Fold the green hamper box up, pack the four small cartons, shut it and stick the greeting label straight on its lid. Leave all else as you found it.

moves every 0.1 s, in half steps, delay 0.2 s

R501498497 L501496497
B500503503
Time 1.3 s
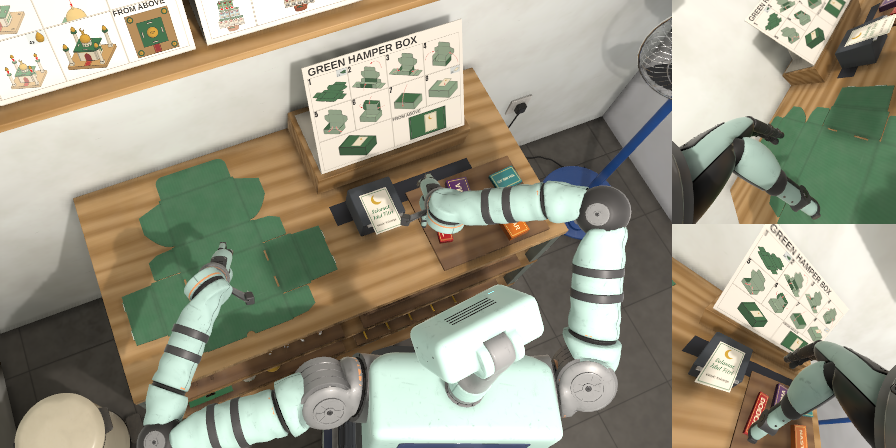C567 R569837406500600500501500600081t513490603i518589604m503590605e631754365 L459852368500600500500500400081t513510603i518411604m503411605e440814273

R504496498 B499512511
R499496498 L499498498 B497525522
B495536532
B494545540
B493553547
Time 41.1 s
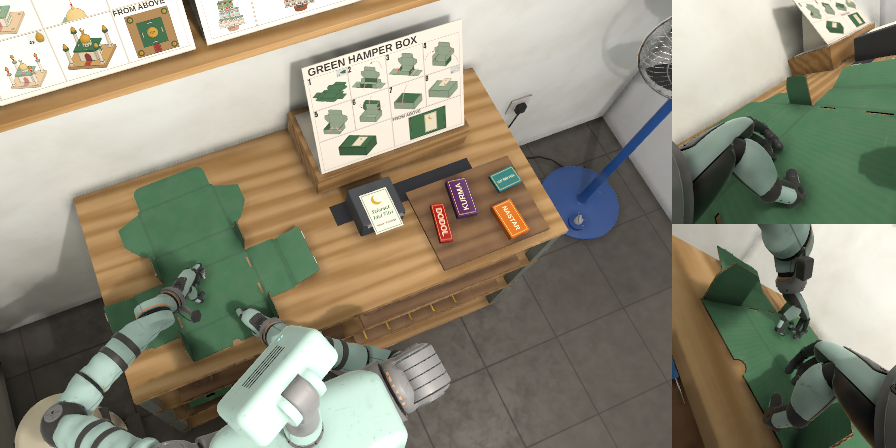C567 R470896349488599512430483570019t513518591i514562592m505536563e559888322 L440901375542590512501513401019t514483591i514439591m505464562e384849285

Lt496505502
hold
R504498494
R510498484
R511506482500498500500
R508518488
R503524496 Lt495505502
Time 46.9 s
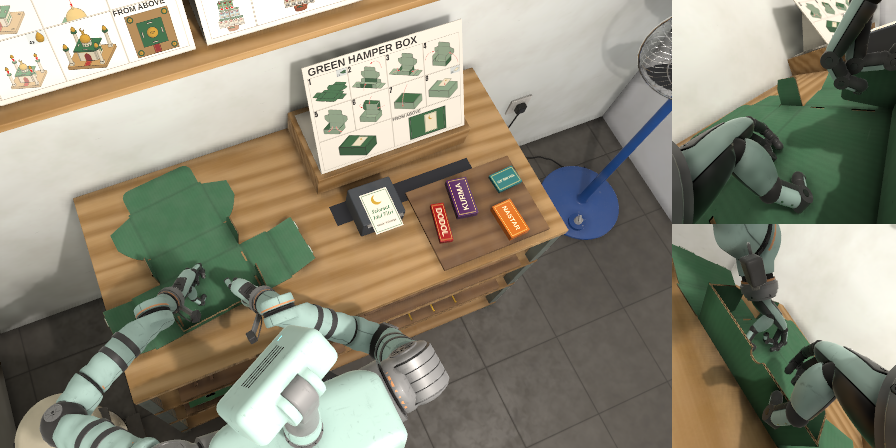C567 R464886365487598512429482568017t514519590i514562592m505536563e551883336 L440901375543590512501513401026t519490591i514439591m505464562e384849285

R527504448t499500500e522510472
R522488457e511504486
R512470474t500499500e495496509 L503504496
R493456503499504498500t500498500e469486537 L503486496
R475452527497508499500e452474553 L497462499
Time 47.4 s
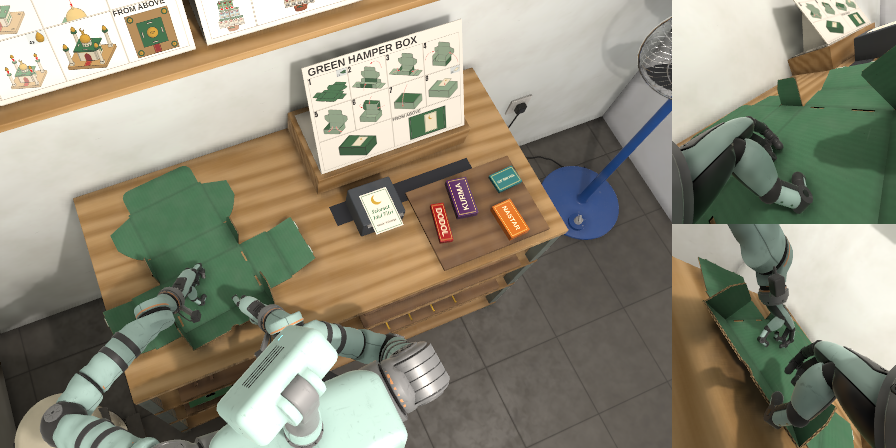C567 R469885354487598513429482568017t513520591i514562592m505536563e555885331 L440901375543590512501513401026t518490591i514439591m505464562e384849285

R470464530490510502500e461474549 L475436512502498499500t498497500
R475480523484510508500t501499500e476478538 L453426522500496500500t499493499
R480488518480510509500e486480535 L452434520497492495500t499493499
R481490520478510510500e490478536 L459446512494488487500t499495500
R479490521478510510500e491478533 L468460506490484483500t499497500
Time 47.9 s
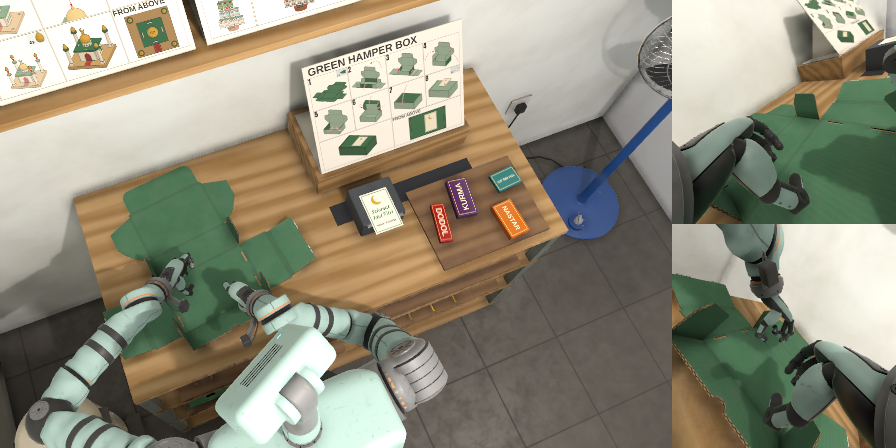C567 R462877359485599504435487575019t513518591i514562592m505536563e546880341 L433888379543589513504513401023t515487590i514439591m505464562e380840286

R479490521478512510500e487482524 L474468501487482477500
R480490518478510510500e489482523 L478470499486480475500
R477492517478510510500e491478528 L478472499486478475500
R467502511479512507500e483484517 L478472499486478475500
R456512505479512507500e477484513 L477472498486480475500
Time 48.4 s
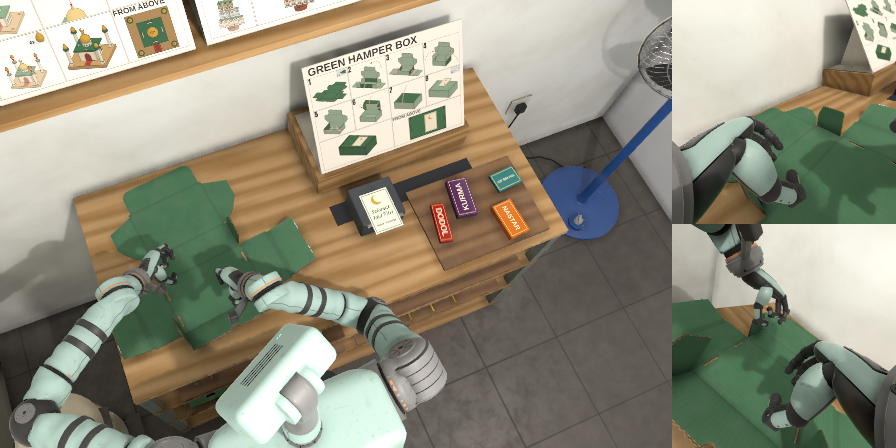C567 R456875364476596485444499583019t514517591i514562592m505536563e543875349 L425878380558581513522500402019t514483590i514439591m505464562e377831284

R447518500480512509500e480478523 L479472497486480475500
R446524499480512509500e481474526 L479472497487480477500
R446524499478512510500e477476517 L479472499487480477500
R449520499480512509500e476476515 L479474499487480477500
R471512498490508507500e485484511 L490482498491488486500
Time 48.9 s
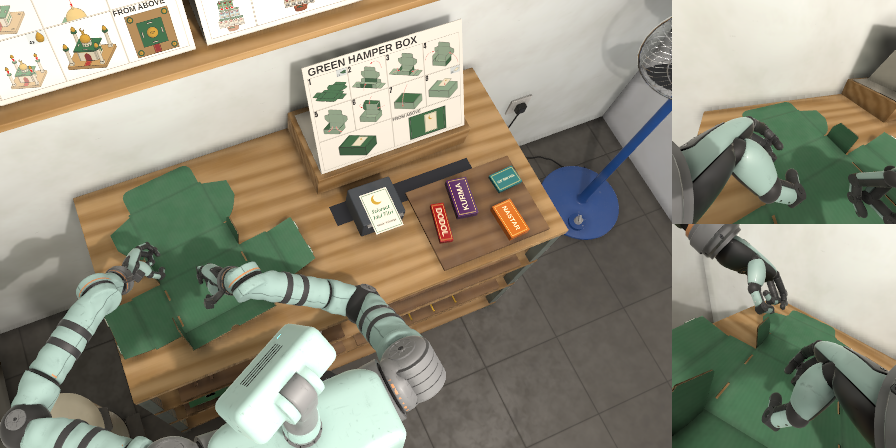C567 R441880365467589469453513587019t514517591i514562592m505536563e537869355 L418870380572567516539480410019t514483590i514439591m505464562e375827281

R493502499497502504500
hold
hold
hold
hold
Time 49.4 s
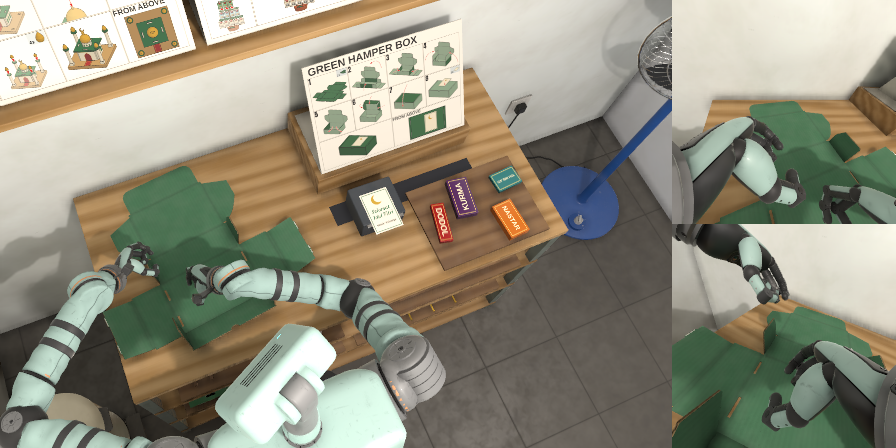C567 R435883365462585464457518588019t514517591i514562592m505536563e534865357 L416868380577562518543472414019t514483590i514439591m505464562e374825280

R503498496
R503496496 L504498498
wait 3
Lt500501501i500498501m500500501
Lt500509508i499487505m499497510
Lt500524512i501469505m498477530
Lt500537505i503460499m498445532
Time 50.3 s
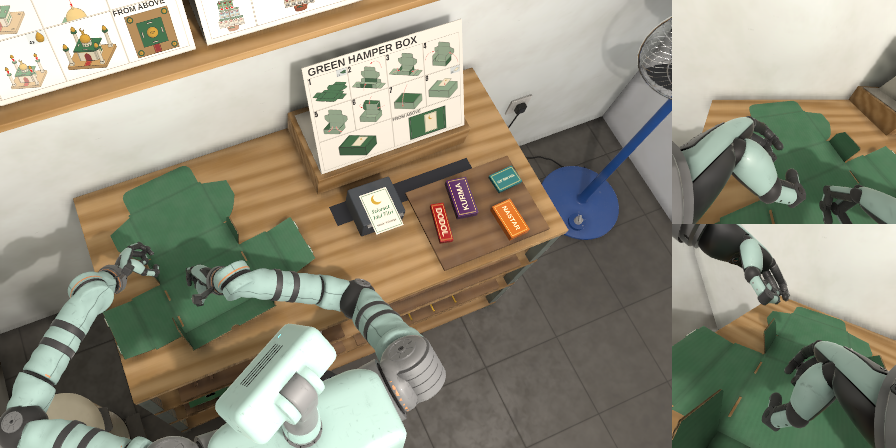C567 R435882365462585465456517588019t514517591i514562592m505536563e534865357 L416868380577562518543472414019t514483590i514438591m505464562e374825280

Lt498539491i505466493m499433517
Lt497526487m500451500
Lt499513490i502492496m501476494
Lm500489495
Lm500494497
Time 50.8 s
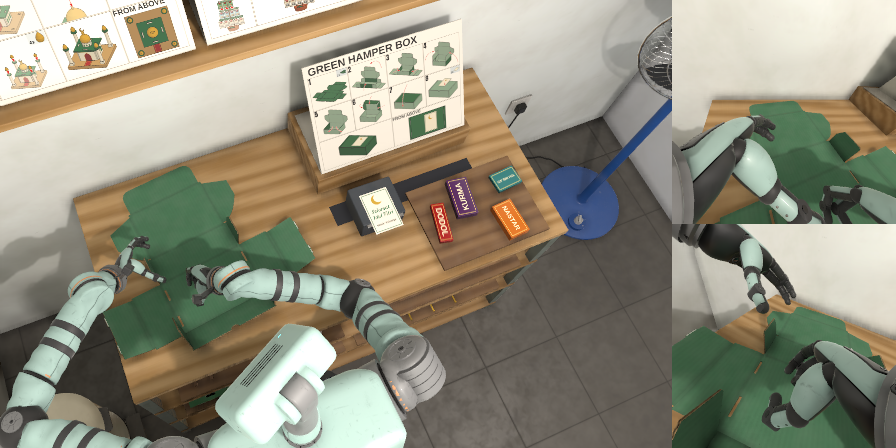C567 R435882365462585465456517588019t514517591i514562592m505536563e534865357 L416868380577562518543472414081t512527593i517391591m503397594e374825280

Rt500499501i500501502
Rt500495506i500507508m500501509
Rt500486513i501517513m499509527
Rt499477511i502521510m498533539
Rt500478506i504516505m499550532
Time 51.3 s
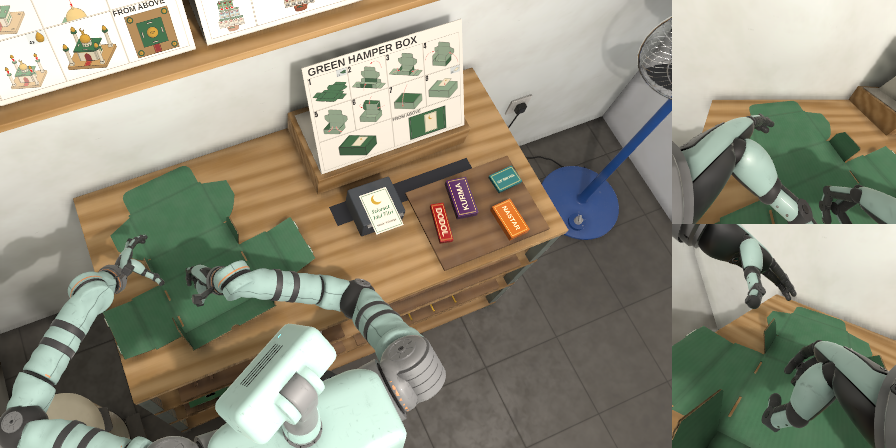C567 R435882365462585465456517588025t514514595i513567598m505536568e534865357 L416868380577562518543472414081t512531589i518390590m503389591e374825280

Rt499487501m500538516
Rt499494499i502505499m500522501
Ri501503499m500510499
hold
hold
